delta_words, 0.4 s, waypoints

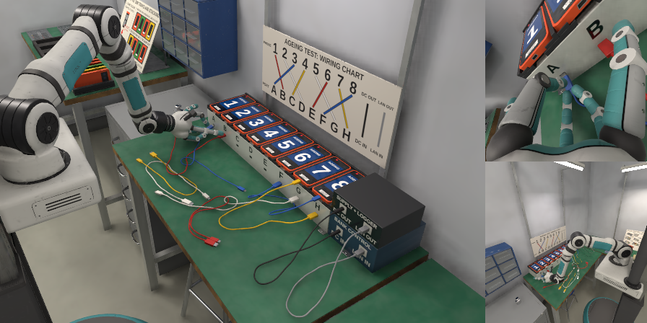R -147 820 1428, 75 39 53, -40 91 -11, 16, tips 0 -10 144, 97 -32 141, 10 16 147, -9 16 147, -97 -31 141. Base. Camera 861, -1 57 82, 100 1 0

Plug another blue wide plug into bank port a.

R right 8 up 7 away 6 tipaway 1 tipright 1 close 16t500499500i500500500m496492497r504492496l500500500 B500500500
